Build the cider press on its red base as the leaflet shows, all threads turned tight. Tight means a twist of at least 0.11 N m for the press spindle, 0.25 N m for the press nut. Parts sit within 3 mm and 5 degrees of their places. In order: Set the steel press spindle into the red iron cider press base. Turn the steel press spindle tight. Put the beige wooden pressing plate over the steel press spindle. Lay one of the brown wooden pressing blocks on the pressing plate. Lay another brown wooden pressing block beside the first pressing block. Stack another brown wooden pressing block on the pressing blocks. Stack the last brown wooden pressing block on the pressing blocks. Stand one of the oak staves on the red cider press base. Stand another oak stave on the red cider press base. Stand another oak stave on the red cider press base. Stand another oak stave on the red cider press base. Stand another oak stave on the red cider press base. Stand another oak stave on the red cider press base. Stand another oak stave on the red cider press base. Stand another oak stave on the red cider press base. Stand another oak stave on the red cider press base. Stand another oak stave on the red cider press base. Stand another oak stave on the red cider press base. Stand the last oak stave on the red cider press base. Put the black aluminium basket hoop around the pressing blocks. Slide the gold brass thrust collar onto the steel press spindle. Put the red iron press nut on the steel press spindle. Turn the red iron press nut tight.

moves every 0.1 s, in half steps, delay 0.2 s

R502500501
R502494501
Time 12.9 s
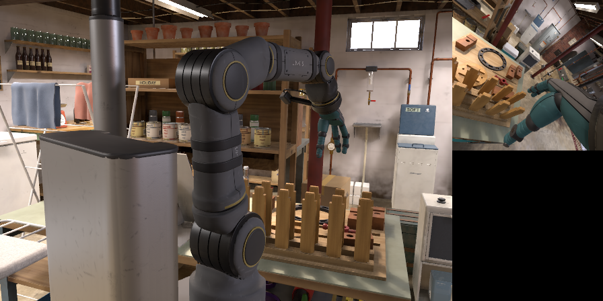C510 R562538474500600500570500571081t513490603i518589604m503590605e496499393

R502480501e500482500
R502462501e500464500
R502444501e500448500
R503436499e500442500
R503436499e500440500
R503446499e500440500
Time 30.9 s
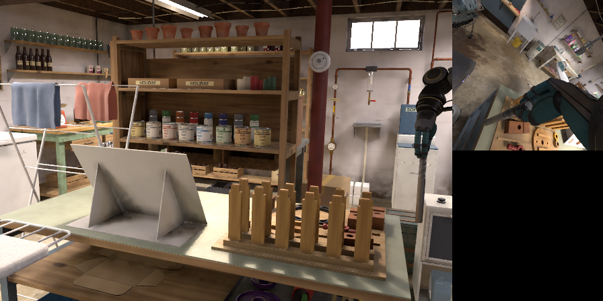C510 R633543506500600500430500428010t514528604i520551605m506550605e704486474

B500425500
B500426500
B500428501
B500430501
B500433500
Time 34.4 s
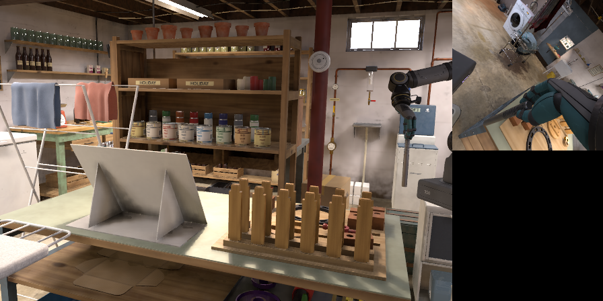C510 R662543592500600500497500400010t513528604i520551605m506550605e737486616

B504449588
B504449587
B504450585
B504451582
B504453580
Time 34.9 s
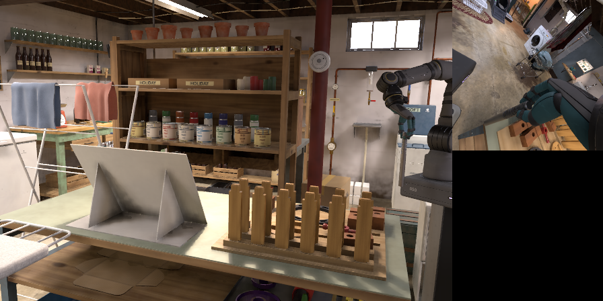C510 R660543593500600500528500404010t513528604i520551605m506550605e723486638

B503455577
B503458573
Rt502519493i498490497 B502460568
B502463563
B502466558
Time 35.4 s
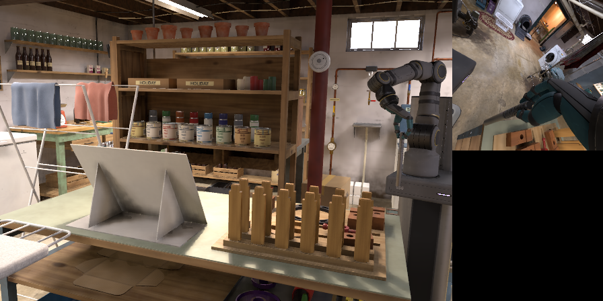C510 R658543593500600500553500415010t513528604i520551605m506550605e706486654

B502469553
B501473547
B501476540
B501480534
B500484528
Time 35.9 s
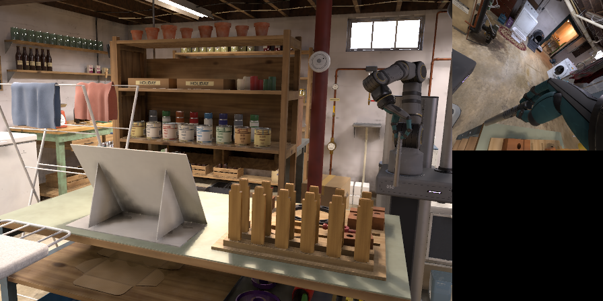C510 R656543592500600500569500427010t513528604i520551606m506550605e693486662

B500488521
B500492513
B500496506
hold
hold
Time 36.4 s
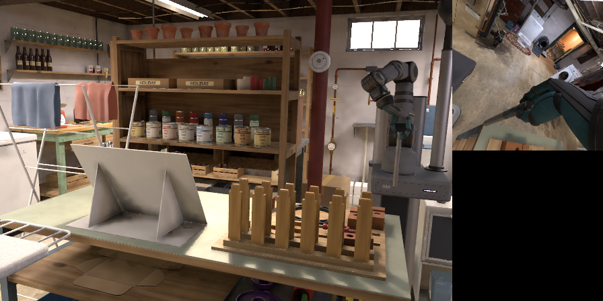C510 R656543592500600500573500431010t513528604i520551606m506550605e688486664

hold
hold
B500499500
B500495500
B501489500
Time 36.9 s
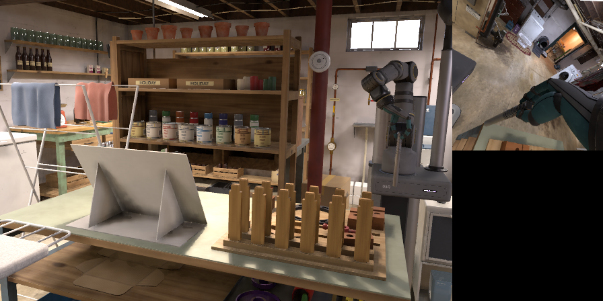C510 R656543592500600500573500431010t513528604i520551606m506550605e687486664

B502483500
B502476500
B502469500
B502463500
B503458499
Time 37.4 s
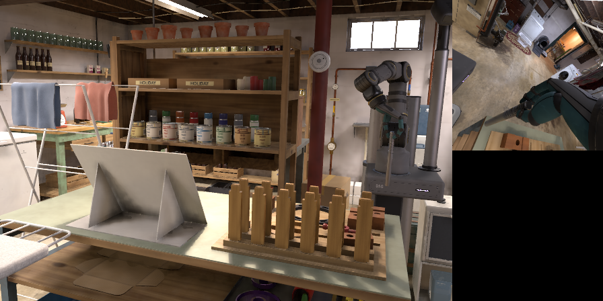C510 R646543595500600500573500431010t513528604i520551606m506550605e678486667

B504453499
B504447499
B504442500
B505438500
B505435500
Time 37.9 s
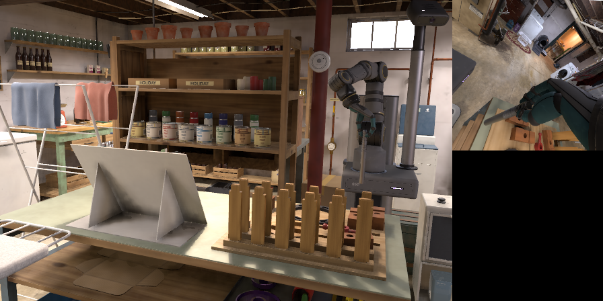C510 R622543603500600500572500431010t513528604i520551606m506550605e653486674

B505431499
B505429499
B505427499
B506425500
B506423500
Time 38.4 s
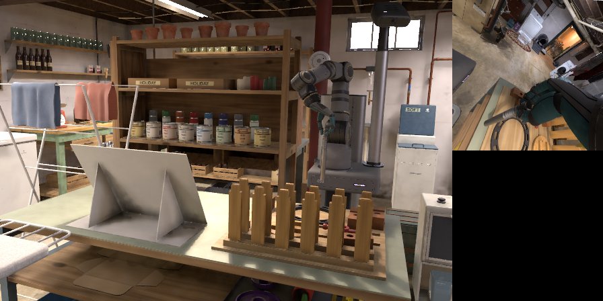C510 R587543613500600500572500431010t513528604i520551606m506550605e619486685

B506423499
B505424499
B505425499
B506426499
B506428499
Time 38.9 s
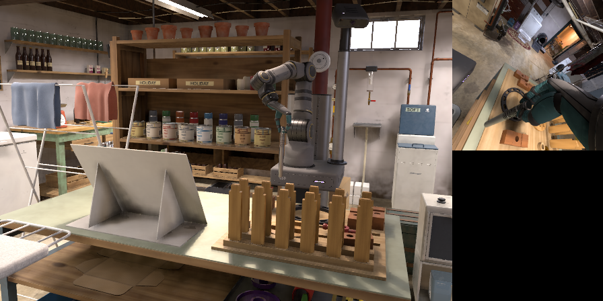C510 R548543625500600500572500431010t513528604i520551606m506550605e581486697

B505431500
B505434500
B505438500
B504442499
B504446499
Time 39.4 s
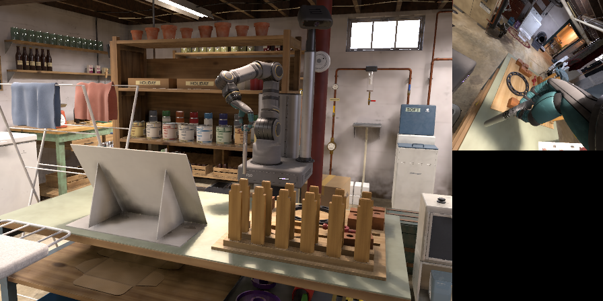C510 R514543636500600500572500431010t513528604i520551606m506550605e546486707

B504451500
B503456500
B502462500
B502468499
B502475500
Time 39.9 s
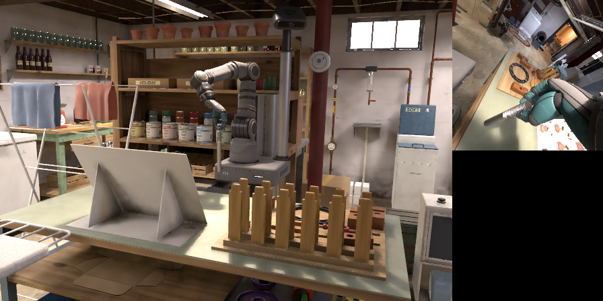C510 R490543643500600500572500431010t513528604i520551606m506550605e523486715

B502481500
B501487500
hold
hold
hold
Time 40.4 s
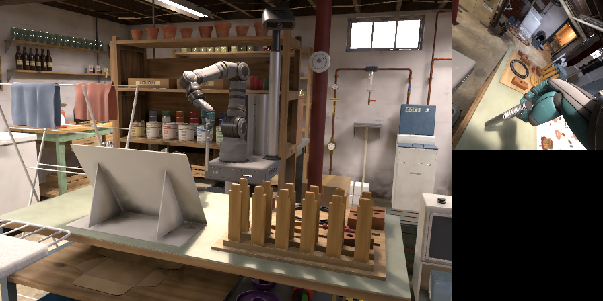C510 R481543646500600500572500431010t513528604i520551606m506550605e514486717

hold
hold
hold
hold
hold
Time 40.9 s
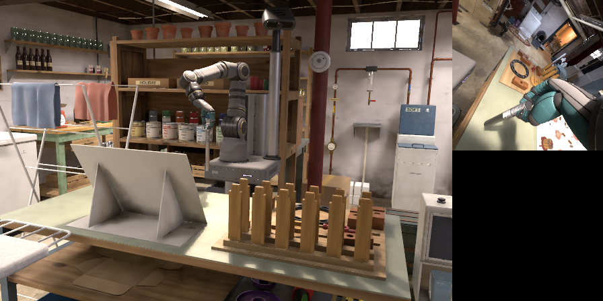C510 R482543646500600500572500431010t513528604i520551606m506550605e514486717

hold
hold
hold
hold
R477494494
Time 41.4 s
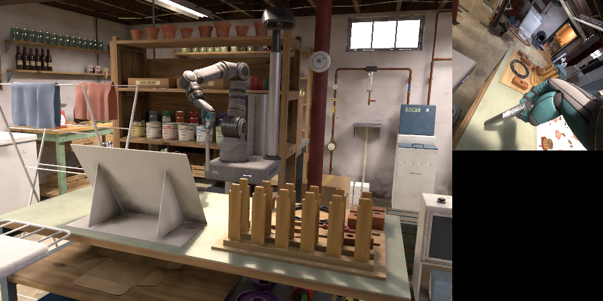C510 R482543646500600500572500431010t513528604i520551606m506550605e514486717

R451490489
R412484479
R379480469
R354478464
R338480460
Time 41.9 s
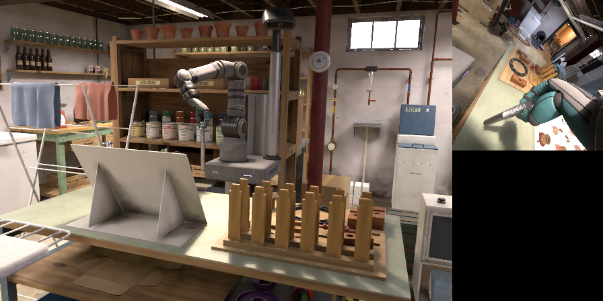C510 R472541644501600500572499431010t513528604i520551606m506550605e509484709

R332486458
R330496460
R340506461
R351514465
R372520471499498502500
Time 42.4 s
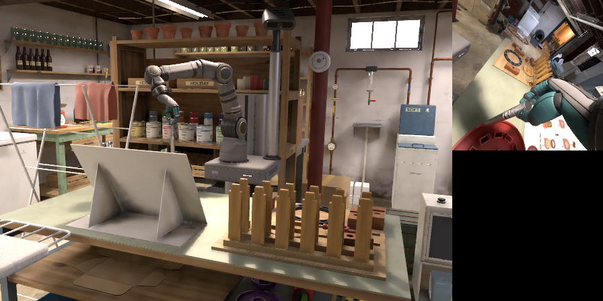C510 R437539635501600500572500430010t513528604i520551606m506550605e490490684

R394520474
R421518482t503519493m498489494
R443512486
R467506492
Ri499489496m500491496
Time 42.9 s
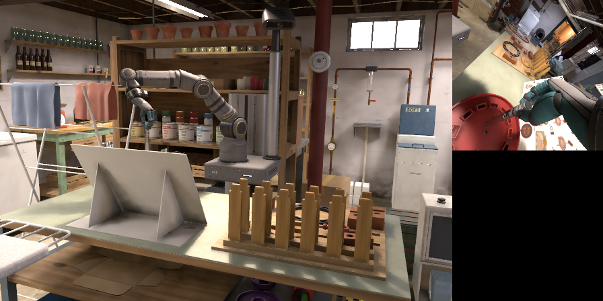C510 R420543631501600500573500431009t514528604i520551606m504549605e471505675

hold
hold
Rt500518493m500493496
hold
hold
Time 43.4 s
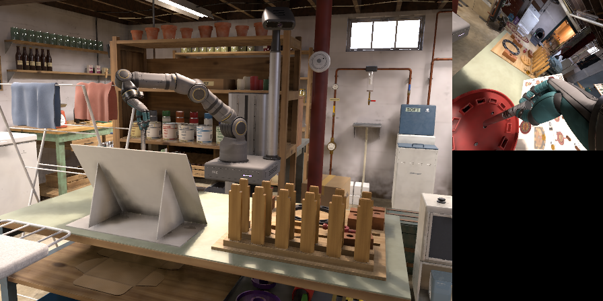C510 R418543630500600500572500431009t515528604i521551606m504548604e468508675

hold
R502498501
R504498501
hold
hold
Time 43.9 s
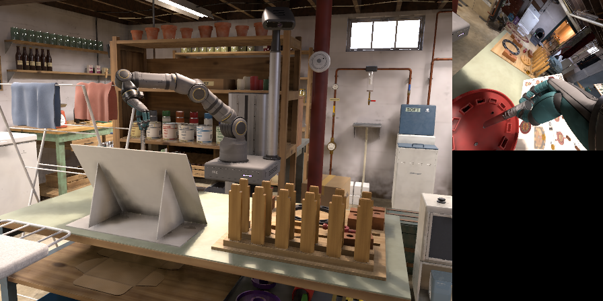C510 R418543631500600500572500431009t513529604i522551606m504549604e469507675

hold
hold
hold
hold
hold
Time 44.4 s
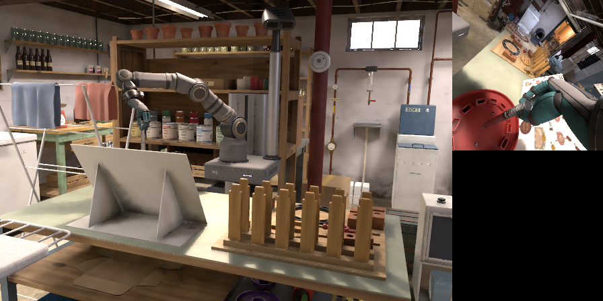C510 R418543631500600500572500431009t513529604i522551606m504549604e469507675

hold
hold
R491508501496502499500i497488495m500493497
R484520503492502497500
R484528503493502495500
R489528502
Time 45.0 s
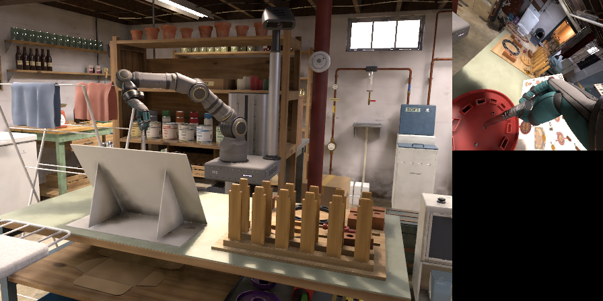C510 R418544631500600499572499431008t513528604i522550605m504549604e468508675

R493524502
R497520501
hold
R500508500
hold
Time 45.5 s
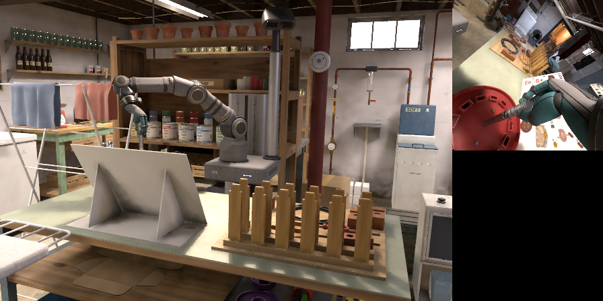C510 R416549631502600496572496430008t513529604i522550605m504548604e467509675

hold
R498506499500516500500
R498504499500532500500
R500502500500546500500
R500500500500550500500t504518494i496488495
R499498502500552500500
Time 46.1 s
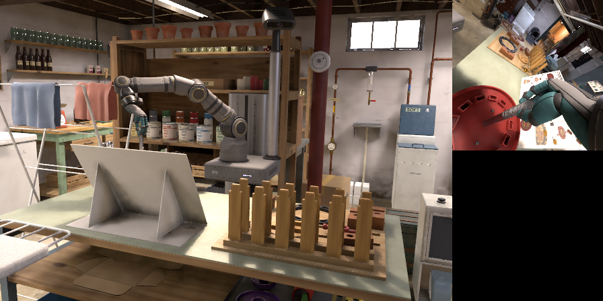C510 R416549631502600496565496424008t512529604i522550605m504549604e470505676

R499496502500550500500
R500496500500538500500
hold
R500496500
hold
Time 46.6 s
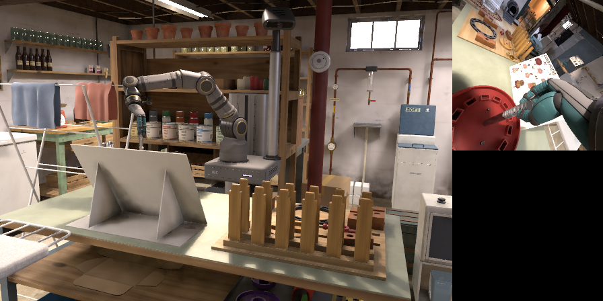C510 R416548631500600496539496408009t512528604i520551605m504549604e478498678

hold
hold
R500494500
R500490500
Ri497487495m501494497
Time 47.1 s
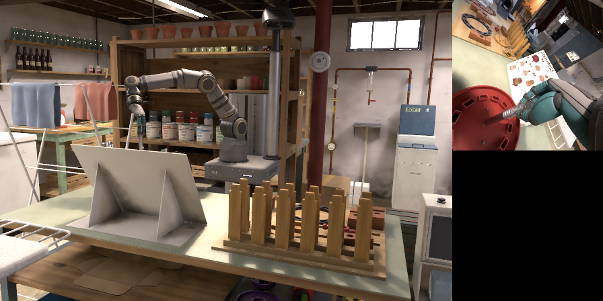C510 R416548631500600496537496407009t513528605i520551605m504548604e478498679

hold
hold
hold
R501494498500490500500
R501492498500478500500
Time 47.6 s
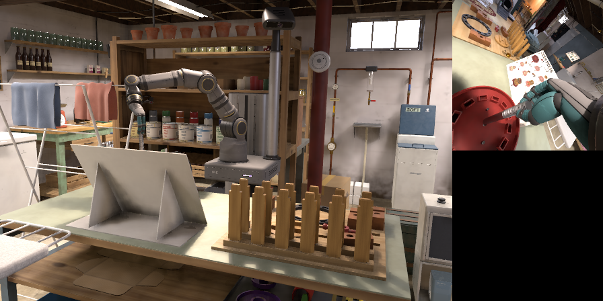C510 R416547631500600496537496407009t514528605i520551605m505548604e478498679

R501488498500462500500
R499486497500452500500
R498486499500450500500
R500488500500452500500
R500490500501462498500
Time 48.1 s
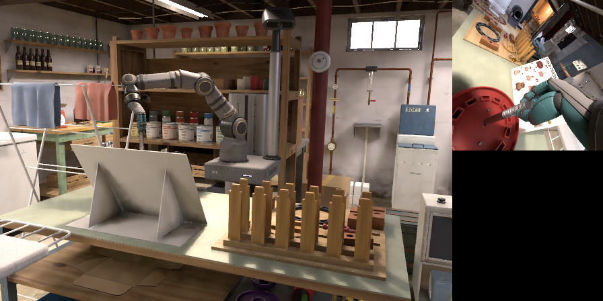C510 R416546631501600496557496418009t514528605i520551605m505548604e472503677

R502492501501472498500t501518493i498486494m500495498
hold
R500496500500492500500
hold
hold
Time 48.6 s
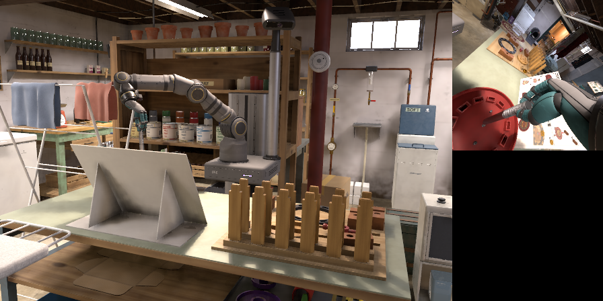C510 R416545631502600497571496429009t513528605i521551605m505549605e467509676

hold
hold
hold
hold
hold
